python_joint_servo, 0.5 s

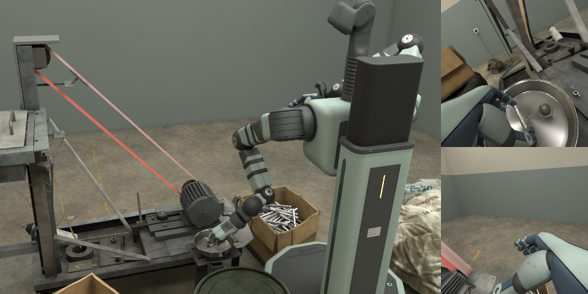R joints 142 33 37 135 9 27 18, 453 -18 494, 7 76 -65, 99 -10 -1, 81, tips 13 -10 103, 18 89 104, 3 90 105, -11 90 102. L joints 65 7 6 118 69 44 157, 186 395 112, 34 10 -93, 26 -97 -1, 35, tips 12 -6 105, 13 -71 105, 5 -38 53, -8 -36 47. Torso joints 419. Camera -1194 868 1130, 87 -30 -40, -32 -95 3
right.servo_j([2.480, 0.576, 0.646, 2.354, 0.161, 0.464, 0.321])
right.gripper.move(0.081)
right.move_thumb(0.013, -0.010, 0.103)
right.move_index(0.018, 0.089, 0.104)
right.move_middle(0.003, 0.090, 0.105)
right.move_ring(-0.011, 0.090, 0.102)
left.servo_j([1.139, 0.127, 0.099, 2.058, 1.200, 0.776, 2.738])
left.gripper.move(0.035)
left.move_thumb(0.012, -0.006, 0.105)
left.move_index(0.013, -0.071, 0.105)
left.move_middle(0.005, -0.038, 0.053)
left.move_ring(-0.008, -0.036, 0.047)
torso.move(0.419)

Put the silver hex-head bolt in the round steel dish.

left.servo_j([1.130, 0.127, 0.102, 2.034, 1.187, 0.770, 2.715])
left.gripper.move(0.020)
left.move_thumb(0.013, -0.017, 0.105)
left.move_index(0.013, -0.062, 0.105)
left.move_ring(-0.008, -0.035, 0.047)
